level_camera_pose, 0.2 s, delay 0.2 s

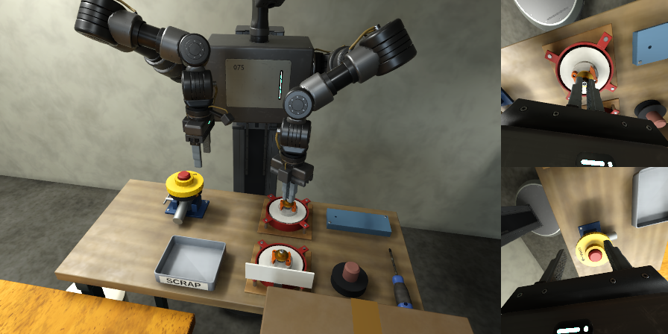R -128 501 799, 0 100 0, -19 0 -98, 70. L 122 606 750, 0 100 0, 78 0 -63, 10. Base. Camera 1552, 1 56 83, 100 -2 0
R468625450500600500481500402070 L530651438500600500578500437010 B500500500

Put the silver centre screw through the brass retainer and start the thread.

L530651437500600500496500400000
